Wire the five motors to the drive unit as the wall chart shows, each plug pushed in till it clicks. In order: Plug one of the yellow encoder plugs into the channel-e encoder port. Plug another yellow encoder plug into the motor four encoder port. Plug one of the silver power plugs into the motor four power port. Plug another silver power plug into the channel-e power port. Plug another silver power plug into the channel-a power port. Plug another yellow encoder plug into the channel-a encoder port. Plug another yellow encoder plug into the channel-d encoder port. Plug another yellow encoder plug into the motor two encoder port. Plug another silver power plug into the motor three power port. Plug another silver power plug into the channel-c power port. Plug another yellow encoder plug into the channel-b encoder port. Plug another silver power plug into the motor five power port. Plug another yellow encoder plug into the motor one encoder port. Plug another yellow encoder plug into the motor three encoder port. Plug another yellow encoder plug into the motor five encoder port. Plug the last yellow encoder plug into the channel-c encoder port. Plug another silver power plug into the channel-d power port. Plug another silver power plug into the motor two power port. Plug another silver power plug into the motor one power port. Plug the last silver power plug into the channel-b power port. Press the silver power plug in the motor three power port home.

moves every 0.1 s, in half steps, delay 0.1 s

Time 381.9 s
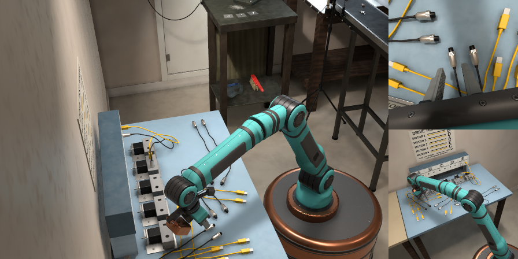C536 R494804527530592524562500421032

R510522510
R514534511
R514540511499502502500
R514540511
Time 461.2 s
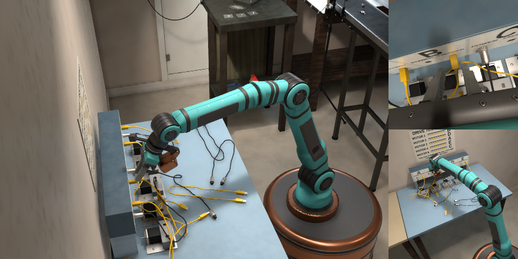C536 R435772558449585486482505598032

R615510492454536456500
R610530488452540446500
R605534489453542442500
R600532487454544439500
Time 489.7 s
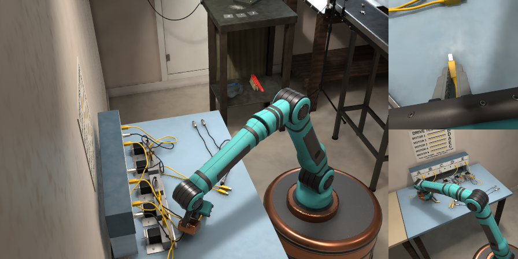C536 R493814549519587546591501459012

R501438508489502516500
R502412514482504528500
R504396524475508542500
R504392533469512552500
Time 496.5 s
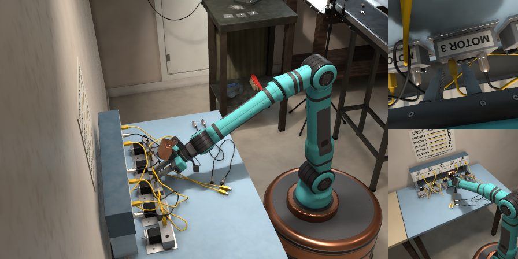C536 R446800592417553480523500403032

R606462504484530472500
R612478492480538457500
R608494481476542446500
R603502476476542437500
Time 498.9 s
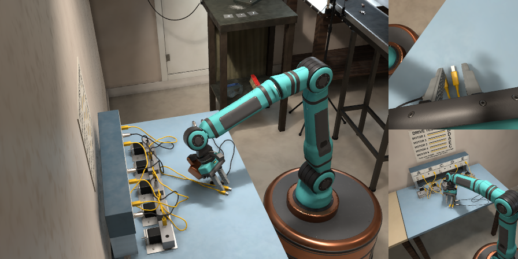C536 R515805575547584472449500414030

R504498500510500517500
R508500498514500527500
R508502498516500530500
R508504498516500530500
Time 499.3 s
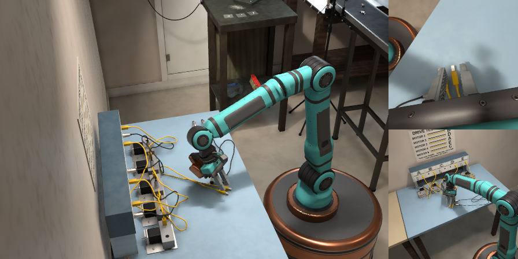C536 R516805574539589477449500414025

R508506498515500526500
R508510498512500521500
R508514498509498515500
R510526497506500510500
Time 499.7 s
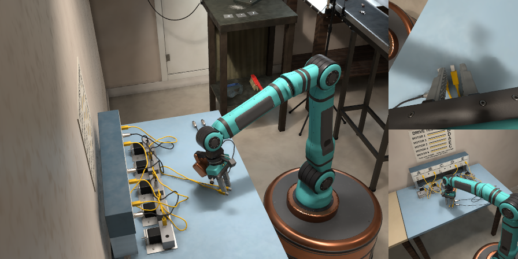C536 R517807574526595485449500414025

R511536496
R513540495501500502500
R510534497
R508524498
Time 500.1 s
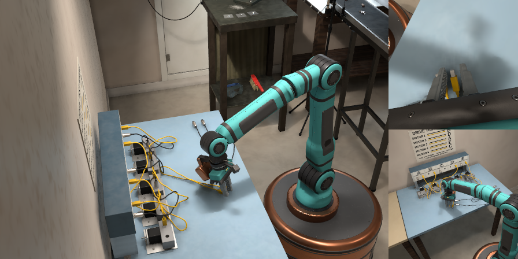C536 R519813573523596487450500414025

R504514500500500500475
hold
hold
hold
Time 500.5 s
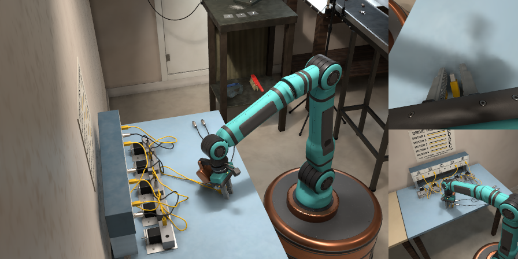C536 R519815572523596487450500414023

hold
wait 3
R499496498
R497492495
R495492487
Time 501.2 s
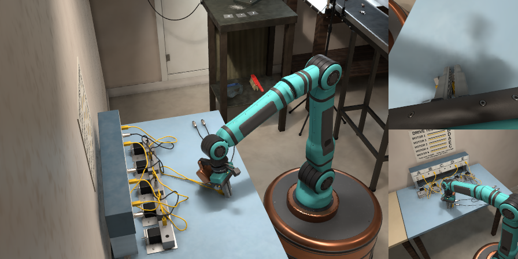C536 R519815572523596487450500414007

R493496483
R493500483
R494502490500500500525
R497502495
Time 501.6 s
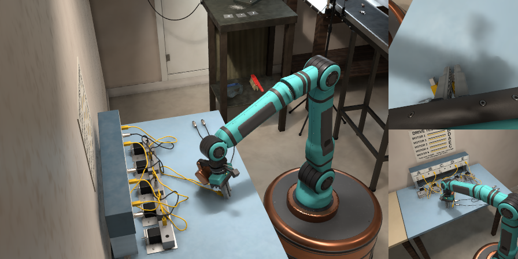C536 R518815570523596487450500414007

hold
hold
hold
hold
R499486503497500502500
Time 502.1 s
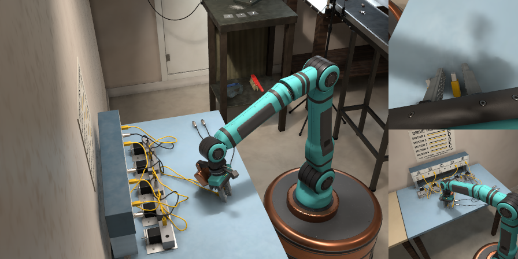C536 R517815569523596487450501414032

R495472503496500505500
R486444508492502502500
R476424514488502500500
R458420527484502489500
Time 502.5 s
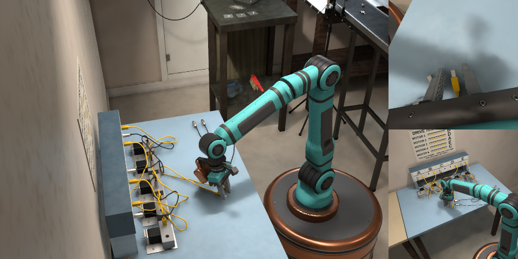C536 R516810570522596485449498414032

R444430538482502478500
R434448546480502470500
R435466544480500467500
R462498530486498469500
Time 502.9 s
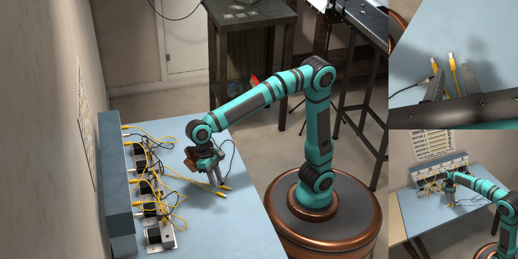C536 R507800575532591475448495415032

R491528512493496474500
R512540500499494479500
R516534495502496487500
R511520498
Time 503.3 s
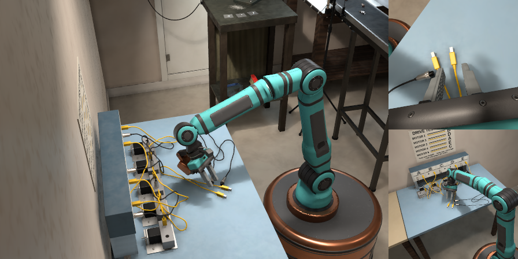C536 R504803578546584472449499414032

hold
R503502501
hold
hold
R502500499501504502500
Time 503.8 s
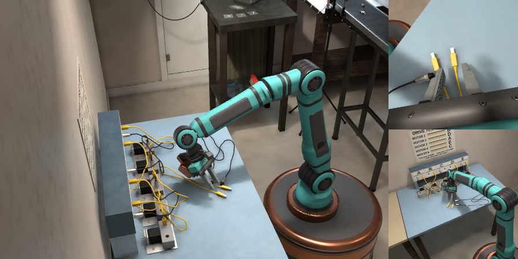C536 R505805577547584472449500414032

R505502497501506502500
R510510494501508502500
R515518493
R520530490
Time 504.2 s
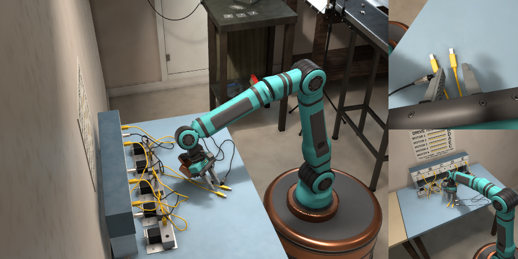C536 R506806577546584471447500415032

R523536488
R522534486
R520530490
R513520494
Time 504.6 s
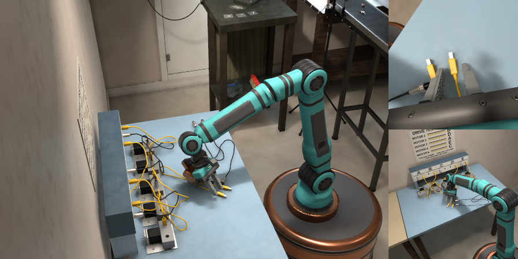C536 R509813574545584471446500416032

R510512496500500500468
hold
hold
hold
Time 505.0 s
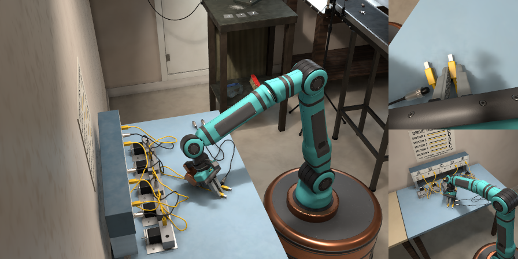C536 R510814574546584471446500416012

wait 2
R501486502498500504500
R498470504495502508500
R488438510490500518500
R476412518484500527500
R460396530477498541500
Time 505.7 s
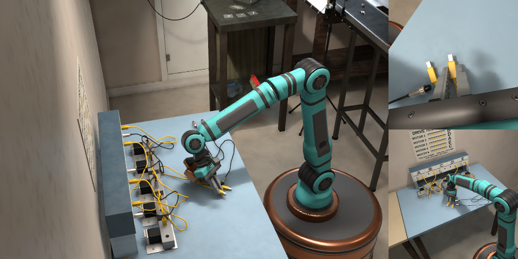C536 R509809574541586469446495416012

R447390543473496551500
R435394558471494559500
R424404568471492564500
R415418577475492568500
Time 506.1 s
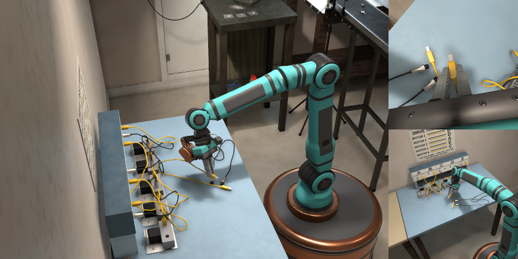C536 R500792581518588456454468417012

R409432583481492570500
R403446589486492571500
R401458594492490573500
R399470598501490574500
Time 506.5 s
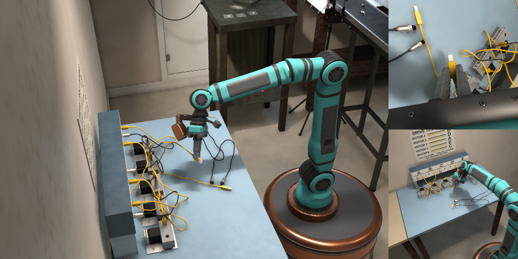C536 R486781594487583446475445420012

R399480602508492575500
R399486604515494572500
R399490607521494572500
R397492609528496568500
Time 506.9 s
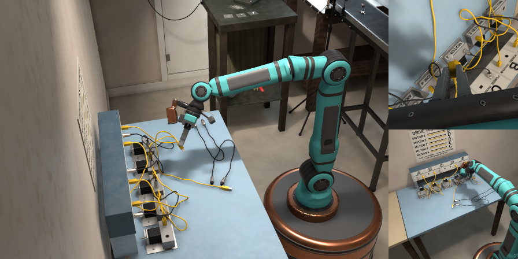C536 R469778611458574448503443418012

R396494611533498567500
R395494613538500562500
R394494616540502556500
R394496621542506551500
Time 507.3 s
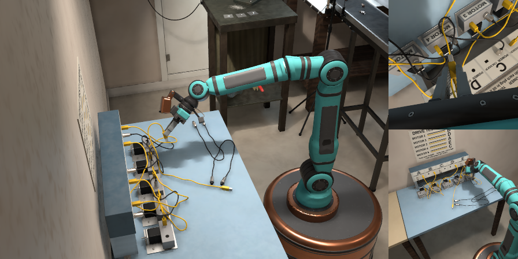C536 R450777631431561460523467409012

R395502620542508544500
R404530613541508534500
R416560598536508522500
R441586569525506508500
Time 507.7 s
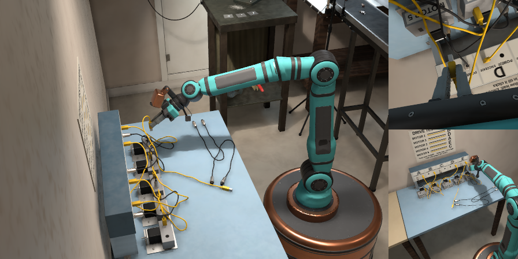C536 R435778647419553474525490404012

R467594541517504498500
R487578519508502494500
R498556508504500493500
R501530502
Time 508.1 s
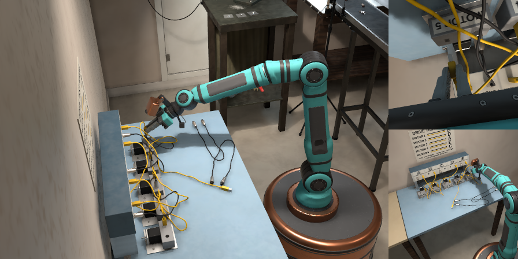C536 R429793655419555481523499403012

hold
hold
hold
hold
hold
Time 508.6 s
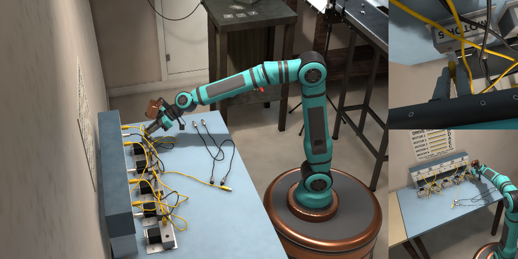C536 R429795655420556480523499403012

hold
R503496497
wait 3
R502498499
hold
hold
R502500499
R502504499
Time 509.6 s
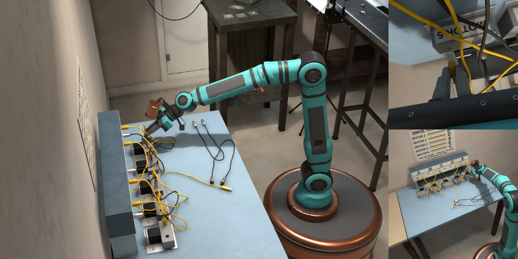C536 R429795654420556480523499403012

R502508499
R502510499
R502512499
R502512499
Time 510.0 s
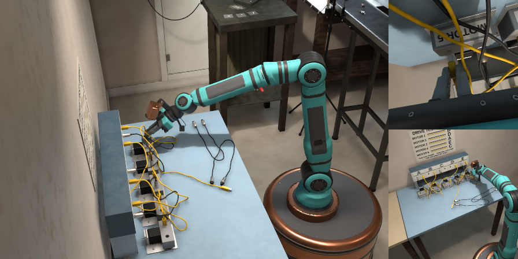C536 R429797654420556480523499403012

R502514500
R502512500
R502512500
R502512499
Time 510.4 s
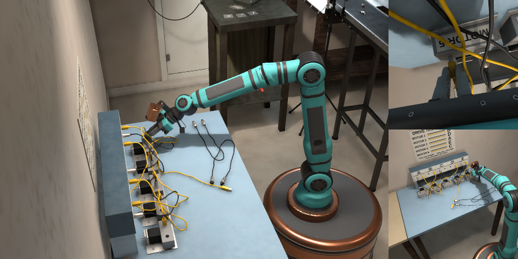C536 R429799654420556480523499403012

R502516499
R502518499
R502518499
R502520499
